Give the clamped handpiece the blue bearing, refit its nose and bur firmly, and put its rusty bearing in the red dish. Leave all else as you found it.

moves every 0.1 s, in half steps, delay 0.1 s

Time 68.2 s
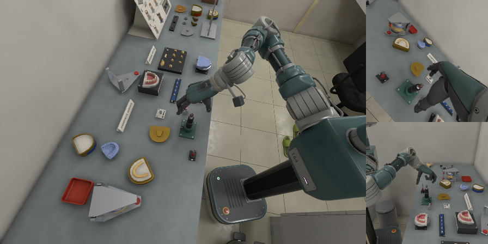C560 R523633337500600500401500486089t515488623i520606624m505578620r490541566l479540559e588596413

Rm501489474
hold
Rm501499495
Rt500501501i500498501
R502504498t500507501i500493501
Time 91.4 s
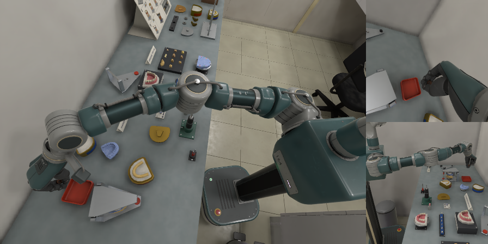C560 R427639269500600500422500437000t516543624i524551626m507549625r490541561l479540555e516594327

hold
hold
hold
hold
R504506499
R506514497
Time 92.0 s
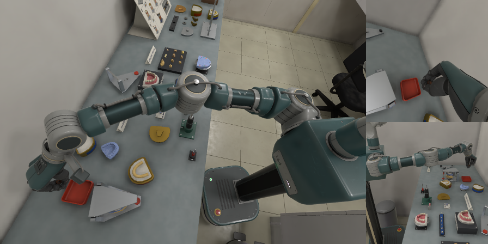C560 R427639269500600500422500437000t516543624i524551626m507549625r490541561l479540555e516594327

R506526497
R504538497
R504550497
R506558497
R506558497
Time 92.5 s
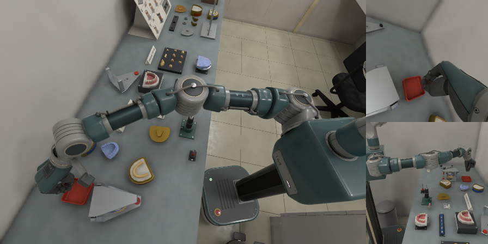C560 R427649269501600500422500437000t516543624i524551626m507549625r490541561l479540555e515599327

R506556497
R506544497
R506532497
R504518499
R504512499
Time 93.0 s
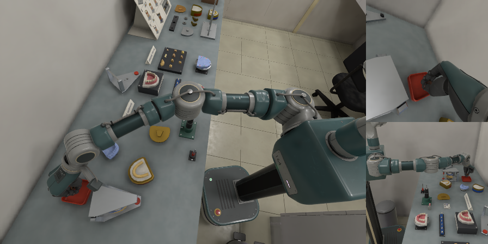C560 R427662268501600500422500437000t516543624i524551626m507549625r490541561l479540555e515606328

R504506499
hold
R504500499
R504500499
hold
hold
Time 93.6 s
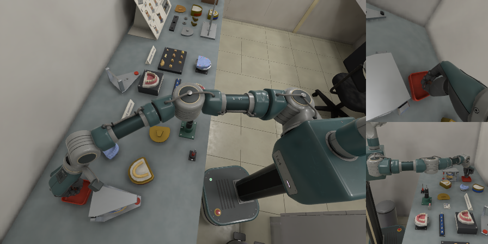C560 R427663268500600500422500437000t516543624i524551626m507549625r490541561l479540555e515607328

R506500497
R506504499
R504508499
R504510499
R504510497
R504510499
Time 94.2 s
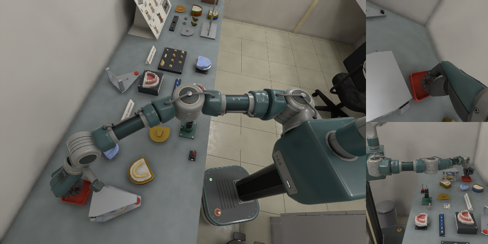C560 R427665268500600500422500437000t516543624i524551626m507549625r490541561l479540555e515608328

R504510499
R506510499
R506510499500498502500
R504510499
R504508499
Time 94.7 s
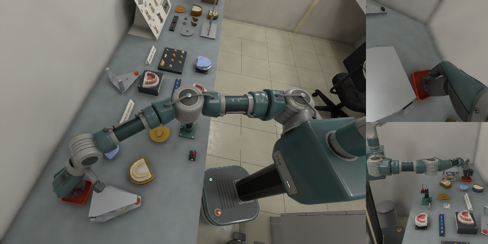C560 R427668268500600500422500437000t516543624i524551626m507549625r490541561l479540555e515610327

Re498500490
hold
R504496499
hold
hold
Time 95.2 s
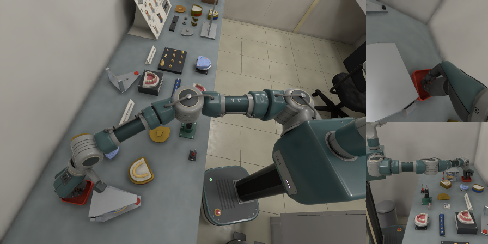C560 R427669268500600500423500437000t516543624i524551626m507549625r490541561l479540555e515610327

Ri499498499
Rt499499500i500501500m500504500r500500502l500500501
Rt499492500i500507500m500509500l500500503
Rt499489501i501512501m500513501r500500502
Ri500509500r500500502
Rt500495500r500500502l500500502
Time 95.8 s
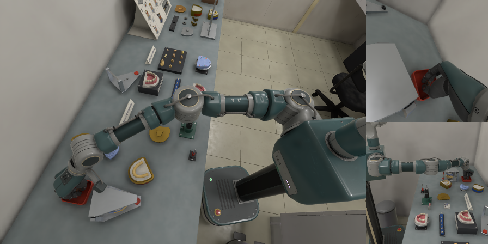C560 R427669268500600500423500437006t515537624i524557626m507557625r490541563l478540557e515609327

Rr500500502
Rt500499500
Rr500499501l501499501
hold
hold
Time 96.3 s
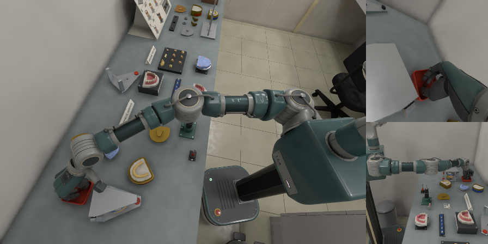C560 R427669268500600500423500437016t515531625i524562626m507562626r490541565l478539560e515609327

R504496497
R504488497
R504478499
R506458501
R506440501
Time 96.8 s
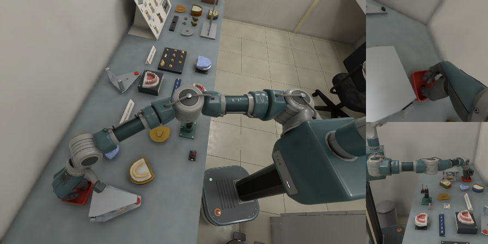C560 R427667268500600500423500437016t515531625i524562626m507562626r490540566l479539560e515608327

R510424508
R514416518
R515418524e506454531
R515430524e505460526
R514450518500500498500e503474516
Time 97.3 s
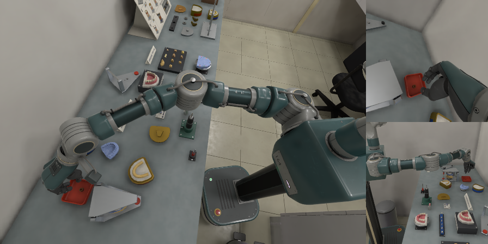C560 R429648271499600500423499437016t515531625i524562626m507562626r490540566l479539560e515598334

R510466510
R507478507
R507484503
R506490501
R504494501
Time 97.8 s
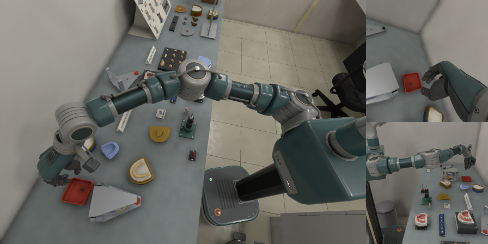C560 R430639275500600499423500437016t515531625i524562626m507562626r490540566l479539560e516593338

hold
hold
R504498499
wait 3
Rt500499500i500503500m500499499
Rt500490502i499513503m499493494
Rt500474502i498528502m498482476
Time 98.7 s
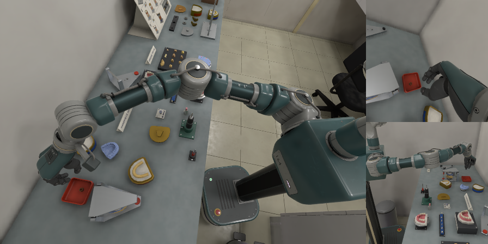C560 R431639275500600499423500437016t515531625i524563626m507562625r490540566l479539560e516593339

Rt500464499i495535499m499481459
Rt500467496i492529495m500491464
Rm501500476
hold
Rm501500495
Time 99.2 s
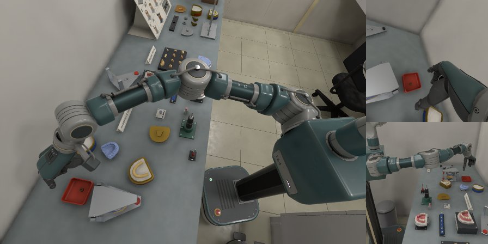C560 R431639275500600499423500437067t515490624i516602625m506543579r490540566l479539560e516593339

hold
Rm500500499
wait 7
B495500500
B483500500
B469500500
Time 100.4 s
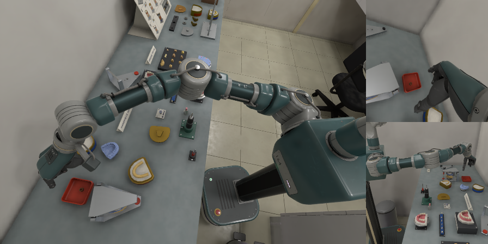C560 R431639275500600499423500437070t515488623i515602625m506543574r490540566l479539560e517593339

B462500500
B468500500
B483500500
hold
hold
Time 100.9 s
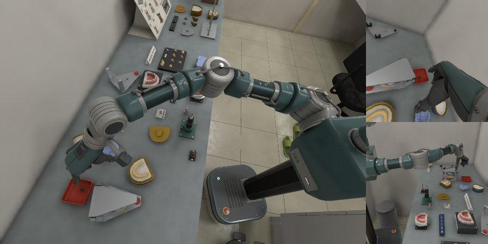C560 R448637278500600499423499437070t515487623i515602625m506543574r490540566l479539560e532593341

hold
hold
hold
hold
hold
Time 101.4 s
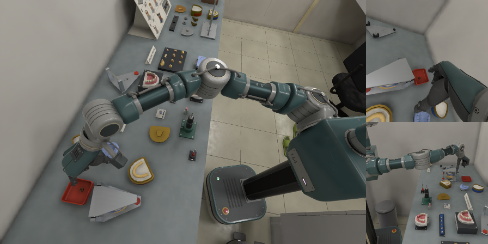C560 R445639277500600499423500437070t515487623i515602625m506543574r490540566l479539560e531593341

hold
hold
hold
R504498501t500503501i499499500
R508498509t500512502i499494501
R516500519t501516501i500489500
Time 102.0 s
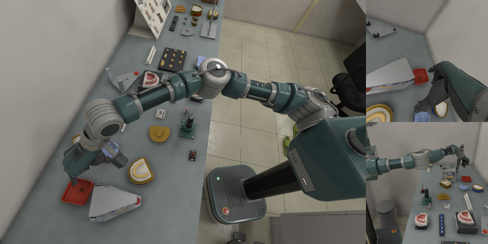C560 R445639278500600499423500437069t515488623i515601625m506543574r490540566l479539560e531593341

R527502538500502500500t500514497
R539504556500504500500t500510492i500496498
R549504576500504500500t500511484i500494490
R555504589500504500500t501510486i501489482e538494605
R559504595500504500500t501511490i501490484
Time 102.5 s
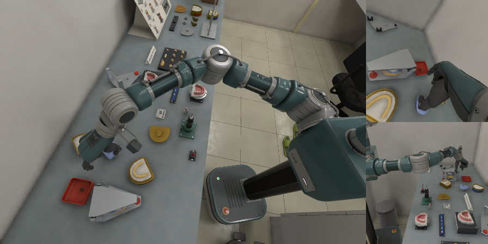C560 R453640290500600499421500438040t516510616i515587623m506543574r490540566l479539560e535592359

R560506594500504498500t501511496i501491491
R561506594500506498500t501510499i501490499
R560506594t500503500i501489500
R560506594502504500500t501504500i501495500e566508581
R561506596502504500500t500499500e571508576
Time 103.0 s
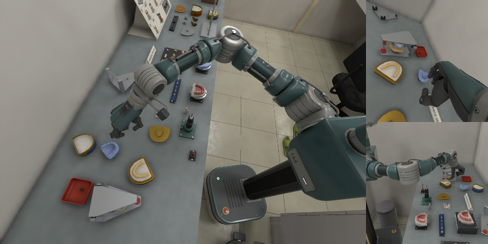C560 R468641316500600499419499442016t517525607i517569608m506543574r490540566l479539560e550593386

R560506594500506498500t500502498i501494497m500500498r500500499l500501498e574516571
R560508594500506498500t500500499i500498500m501500500r500500501l500501500e577520565
R559512595t500501500i500498500r500501500
R556522591502504500500t501507498i501494498m500500498r500501498l500500499
R547546575500506500500t500501500i500499500m499500500r501500500l500499500
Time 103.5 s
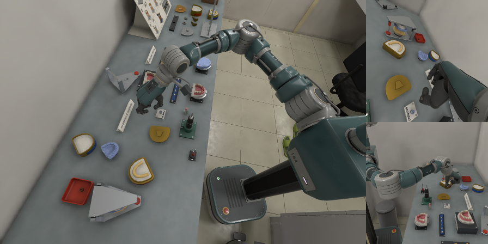C560 R484643342500600499416499446012t517527606i518565607m507543574r490540566l479540560e570597404

R537568556500506498500t500500501i499503501r500500501
R522574532502504498500
R508564513502504500500
R502546502
R502530500
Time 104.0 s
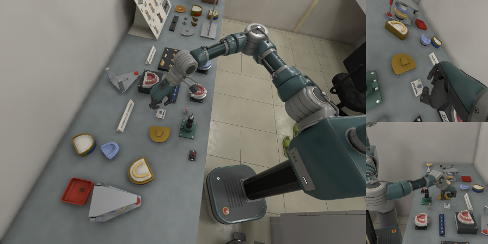C560 R491659355500600500414500450011t517528606i517566608m506543574r490541566l478539560e582603411

R502516500
R502508500
R504504497
hold
hold
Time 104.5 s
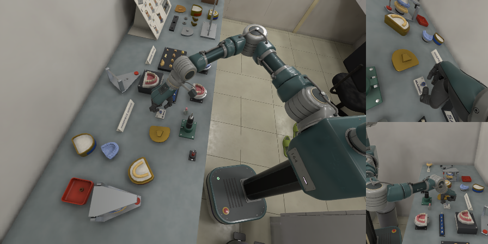C560 R492664356500600500413500450011t517528606i517566608m506543574r490541566l478539560e582604411

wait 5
R502498498
R499498496
hold
hold
hold
R499504496
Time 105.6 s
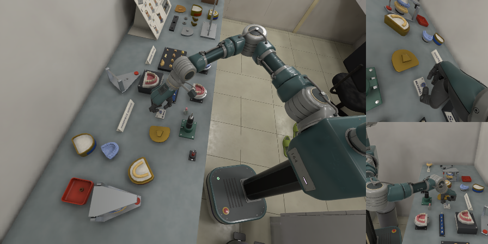C560 R491664355500600500413500450011t517528606i517566608m506543574r490541566l478539560e581604411

R497510494
R495514495
R495516495
R497516496
R500514498
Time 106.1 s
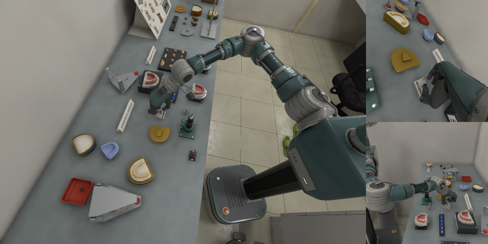C560 R490667354500600500414500450011t517528606i517566608m506543574r490541566l478539560e579604410

R502508498
R502504498
R504502497
hold
hold
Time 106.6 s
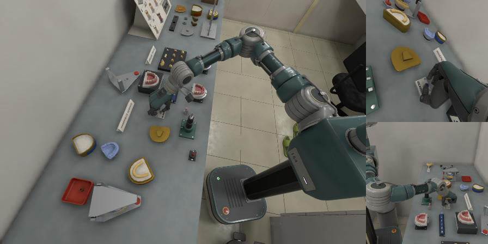C560 R490669354500600500413500450011t517528606i517566608m506543574r490541566l478539560e579604409

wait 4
R502500500
R504500501
hold
R504498499
hold
hold
Rt500505500i500495500
hold
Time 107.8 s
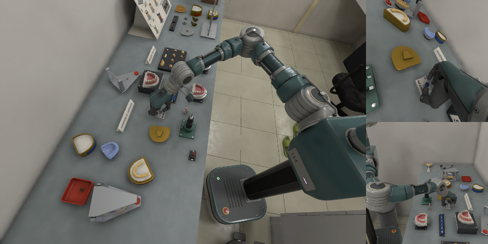C560 R490670355500600500413500450011t517528606i517566608m506543574r490541566l478539560e579605410

Ri500495500
Rt500501500i501495500
Rt500497500i501495500
Ri501495500
Ri500495500
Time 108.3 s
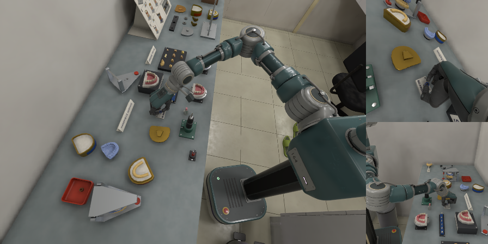C560 R490670355500600500413500450004t517532607i519559608m506543574r490541566l478539560e579605410

Ri500495500
hold
Rt500503499i500498498r500500499l501501499
Rt501504498i501498497m500500497r500500497l501501498
Rt501504499i501497498l501500497
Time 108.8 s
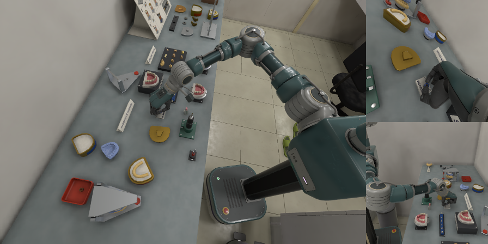C560 R490670355500600500413500450004t517530607i519555609m506543574r490541566l479539559e579604410

Rt500503499m500500497r500500497l500500497
Rt499502499m500500497r500500497
Rm500500497r500500497l500501498
Rl500501498
Rm500501498r500501498
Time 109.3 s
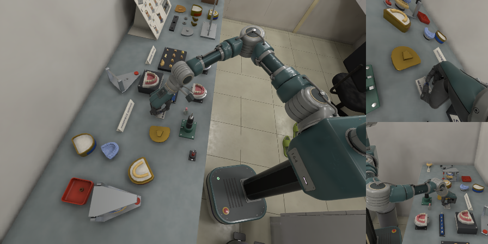C560 R490669355500600500413500450002t518533606i519556609m506543569r490541561l479540555e579604410

hold
R502498498
R502494498
R502490498
R504478499498502500500
R504464499498504500500e509490502
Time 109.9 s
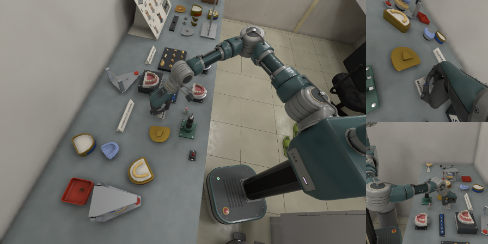C560 R490668355500600500413500450003t518533606i519556609m506544567r490541559l478540554e579604410

R507444495500506500500e509486502
R515422491500510500500e511488504
R528410485500516500500e517486505
R542404476500520500500e520490508
R559412467500520500500e524492508
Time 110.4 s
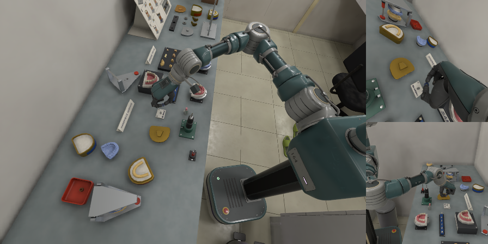C560 R494650353500600499409499459003t518533606i519556609m506544567r490541559l478540554e583601411

R576430459502520498500
R585448454502520498500
R588466449500518500500
R581482452500514500500
R568492463500510498500
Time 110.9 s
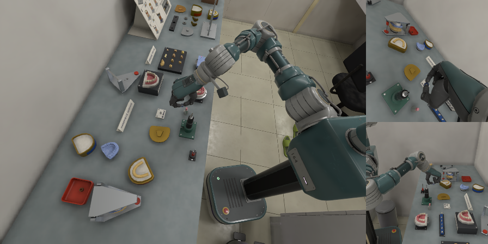C560 R514635342499600499403499476003t518533606i519556609m506544567r490541559l478540554e588600413

R548500473500508498500
R529512482500506498500
R515516491500504498500
R507514495
R504508497
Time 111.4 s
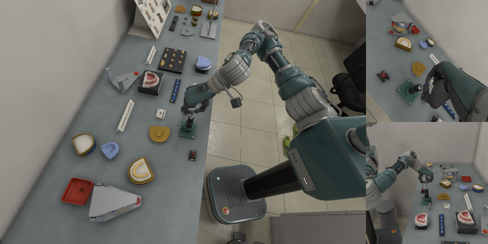C560 R523637337500600499402500482003t518533606i519556609m506544567r490541559l478540554e588600413

R502504498502500500500
hold
hold
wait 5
R500500500
R500500502
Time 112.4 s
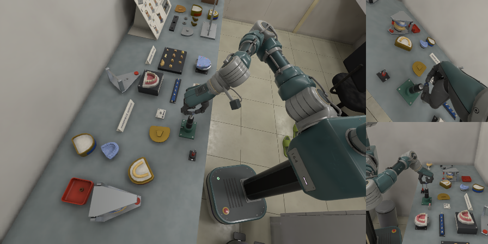C560 R523638337500600499402500482003t518533606i519556609m506544567r490541559l478540554e588600413

R502502500
R502504500500502502500
R502504498
R504504497500500500500
R504504497
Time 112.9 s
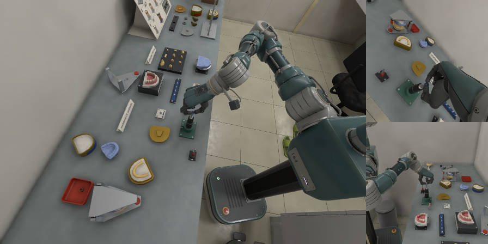C560 R522639337500600499401500483003t518533606i519556609m506544567r490541559l478540554e588601413

hold
hold
R502500498
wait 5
R502500500t500501500i500496498
Rt500501500i500499500
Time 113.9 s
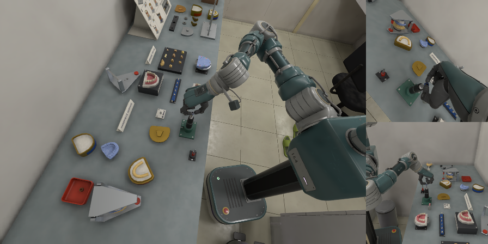C560 R522639337500600499402500483003t518533606i519556609m506544567r490541559l478540554e588601413

Rt500499500i500501500
Rt500498500i500502500
Rt500497500i500503500
hold
Ri500504500m500500502r500500502l500500501
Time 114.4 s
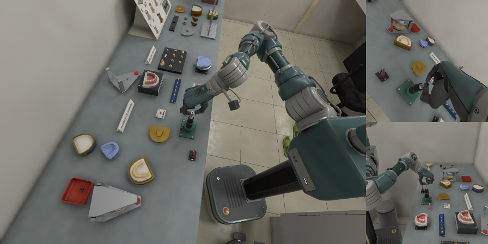C560 R522639337500600499401500483006t518530607i519559609m506544567r490541559l478540554e588601413

Rt500502499i500503499m500499505r500500503l501499503
Rt500503500i499502499m500500505r500500503l501498503
Rm500500504l501499503
Rm500500503r500500502l500500502
Rr500500502
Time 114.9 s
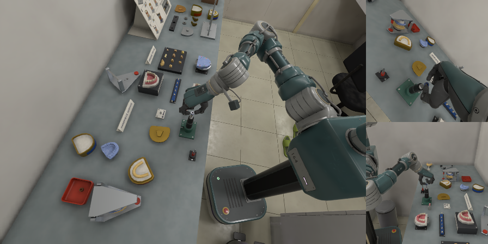C560 R522639337500600499402500483006t518532607i518562608m506544572r490541563l479539557e588601413

Rl500500502
R502498498t500499500i500501500r500499501l500500501
R502496498t499499499r500499501
R502494500
R504492499t500499500
R504492501
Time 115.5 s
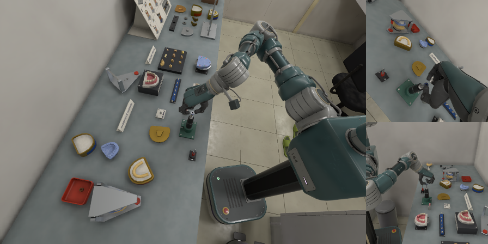C560 R522638337500600499402500483007t517531606i518563608m506543574r490540565l479539559e588601413

R504494501r500500501
hold
R504498499
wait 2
Rt500501500i500499500
R504500497t500505500i501494500
